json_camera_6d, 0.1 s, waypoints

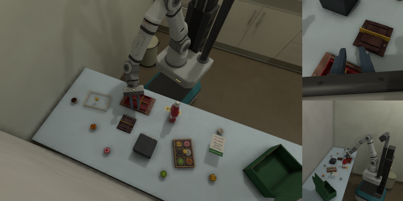R -89 39 949, 8 97 23, -99 10 -8, 24. Base. Camera 1618, 3 -47 -88
{"arm": {"position": [-0.089, 0.039, 0.949], "rotation": [0.099, 0.224, -0.969, -0.992, 0.097, -0.079], "gripper": 0.024}, "base": [0.000, 0.000, 0.000]}

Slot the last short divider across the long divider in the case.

{"arm": {"position": [-0.092, 0.045, 0.945], "rotation": [0.158, 0.210, -0.965, -0.975, 0.185, -0.120], "gripper": 0.024}, "base": [0.000, 0.000, 0.001]}
